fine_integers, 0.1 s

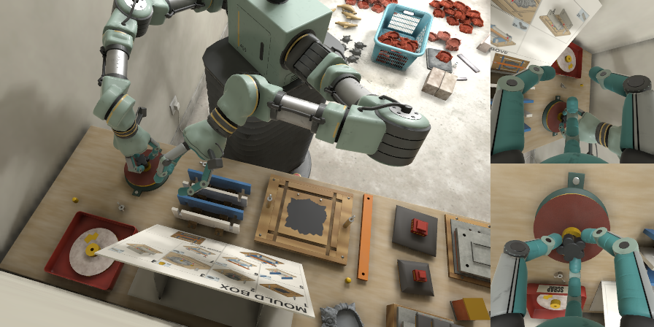R 555 78 71, 0 0 -100, -24 97 0, 34, tips 0 -24 147, 25 7 147, -18 16 146. L 536 294 271, 82 0 -57, 57 0 82, 52, tips 0 34 147, 30 -17 147, -29 -17 147. Base. Camera 595 621 856, -31 -39 -86, -81 58 3
55541,7845,7129,3849,-31164,38,3378,0,-2417,14657,2539,701,14676,-1819,1592,14602,53552,29364,27106,16465,16391,8586,5178,0,3381,14653,2978,-1694,14699,-2919,-1662,14674,0,0,0

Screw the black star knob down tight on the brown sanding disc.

55731,7867,7188,3893,-31200,40,4406,0,-3169,14607,3043,1306,14626,-2674,1842,14604,53570,29358,27102,16465,16388,8585,5189,0,3454,14656,3034,-1696,14744,-2897,-1663,14676,-6,-3,-2
